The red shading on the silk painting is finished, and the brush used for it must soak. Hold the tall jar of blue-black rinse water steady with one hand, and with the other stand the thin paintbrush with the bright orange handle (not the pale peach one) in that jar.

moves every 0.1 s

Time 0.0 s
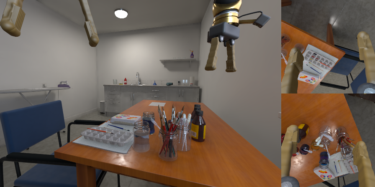C506 R562488349500600500413500451100e544409276 L464479304500600500413500451100e455412226

R500500498 L500500498
R496500500500502501500 L501499498
R489500502499506503495
R476502507498514506500
R461503512497522510496
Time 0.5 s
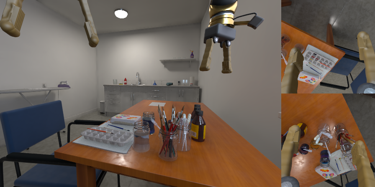C506 R558489351496600499409496459092e543410277 L464479304500600500413499451100e455412226

R446505516495530514500
R436505520494536517496
R431506522494539519500
R428506523494540520496
R427507523494540520500e478527526
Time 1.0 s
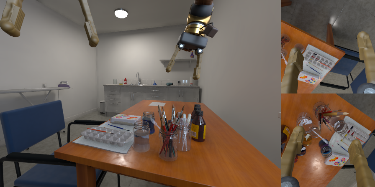C506 R531491359472596499404472509083e537415284 L464479304500600500413499451100e455412226

R427508523494541520497e476528524
R427510524494541520500e474528521
R428514524494541520496e474529519
R429518524494540520500
R430523524494540520497
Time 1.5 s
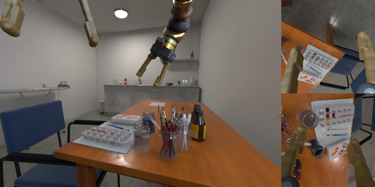C506 R502497369451586513434454560073e527422287 L464479304500600500413499451100e455412226

R431529524495540519500
R434533523495539519500
R437539522495537518500
R442542520495535517496e477543522
R446547518495533516500e483545526
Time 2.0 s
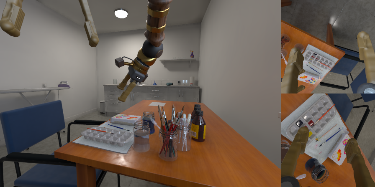C506 R475512379443575534485450585069e517432290 L464479304500600500413499451100e456412226

R450549517496532515500e485549527
R453552516496530514500e484556526
R456553515496529513497e483563526
R459552513496528512500e479569521
R464549512496527511500e475575514
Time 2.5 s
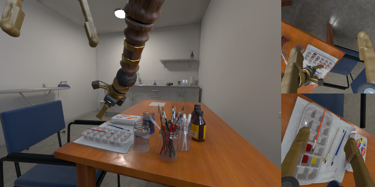C506 R455533386448569551529458586066e512448297 L464479304500600500413499451100e456412226

R471541509498523510500e474573507
R478531504499518508500e478564501
R488518500500511505500
R497509496501506503500
hold
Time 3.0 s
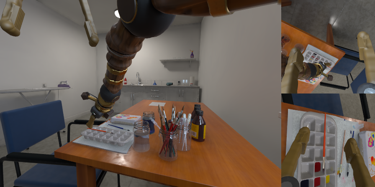C506 R446543390454566559548463580066e504465297 L464479304500600500413499451100e456412226

hold
hold
hold
hold
R509500493500500500486
R512504494
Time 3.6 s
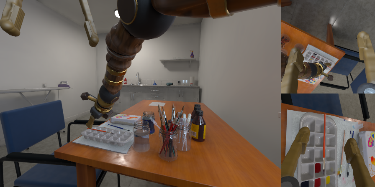C506 R446543390454566559549463579064e504465298 L464479304500600500413499451100e455412226

R516510494500499501460
R522519496501499501470e514521517
R526528497502498502474e517527520
R526530499e514533517
R523528499
